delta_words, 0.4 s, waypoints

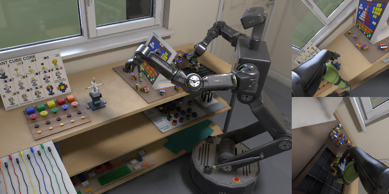R 392 1006 1862, 28 94 18, -52 -1 85, 18, tips 17 24 106, 18 70 107, 6 45 63, -10 43 55, -22 41 51. L -35 814 1362, 0 100 1, 48 1 -88, 96, tips 15 12 123, 21 -106 124, 4 -106 125, -13 -107 122, -28 -104 102. Base. Camera 1086, 2 58 82, 100 -3 0

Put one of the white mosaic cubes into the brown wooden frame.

R right 1 down 27 tipaway 0 close 15t501510497i501490496m500500500r500500500l500500500 L right 0 B500500500
